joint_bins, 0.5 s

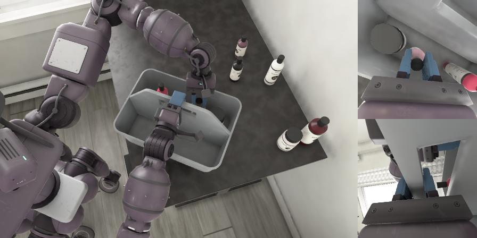R joints 114 7 -58 83 -119 18 100, 567 412 282, -3 100 0, 0 0 -100, 25. L joints 107 120 -77 106 -46 68 -69, 617 470 191, 14 -47 -87, -96 -28 0, 25. Torso joints 82. Camera 732 36 1020, -17 38 -91, 93 37 -2

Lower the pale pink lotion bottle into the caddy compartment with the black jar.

128 128 128 128 128 128 128 0 128 128 128 128 128 127 128 140 128
